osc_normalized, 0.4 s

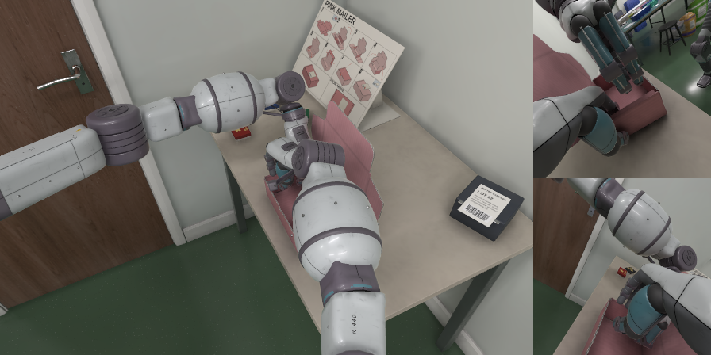R 820 149 109, 5 22 -97, 28 93 23, 27, tips 21 34 153, 30 81 154, 6 82 155. L 910 171 29, 0 -3 -100, 28 96 -2, 3, tips 23 -50 150, 31 -72 154, 6 -74 154. Base. Camera 390 -424 864, 39 57 -72, 78 -62 -7

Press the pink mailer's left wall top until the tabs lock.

[0.007, 0.072, -0.034, 0.000, 0.000, 0.000, 0.54, 0.000, 0.000, 0.000, 0.000, 0.000, 0.000, 0.000, 0.000, 0.000, 0.000, 0.000, 0.000, 0.000, 0.000, 0.000, 1.00, 0.000, 0.000, 0.000, 0.000, 0.000, 0.000, 0.000, 0.000, 0.000, 0.000, 0.000, 0.000]
